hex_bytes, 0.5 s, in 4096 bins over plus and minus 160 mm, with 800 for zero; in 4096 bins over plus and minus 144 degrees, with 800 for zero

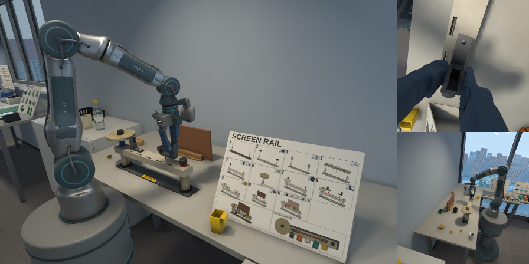R -127 405 975, 0 100 0, 64 0 77, 23. Base. Camera 588, -2 34 94, 100 7 0

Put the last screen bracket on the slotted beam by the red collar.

80B809866800800800D7F800800800
